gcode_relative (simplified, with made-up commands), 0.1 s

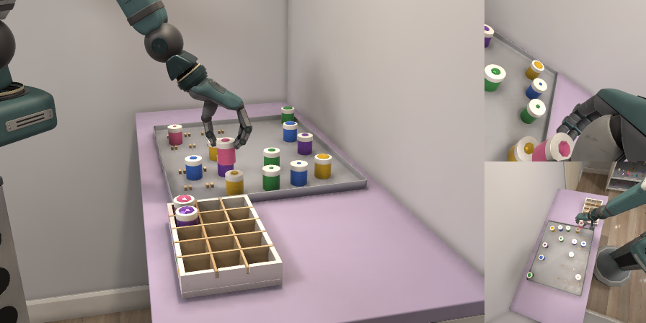R 285 -431 135, 1 0 -100, 42 -91 0, 33, tips 15 21 124, 21 69 125, 4 70 125. Base. Camera -596 -1022 504, 79 49 -37, 52 -85 -2

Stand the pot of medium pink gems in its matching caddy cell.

G91 G1 X-22.5 Y-7.0 Z3.5 A0.2 B0.0 C-2.9 S18.3
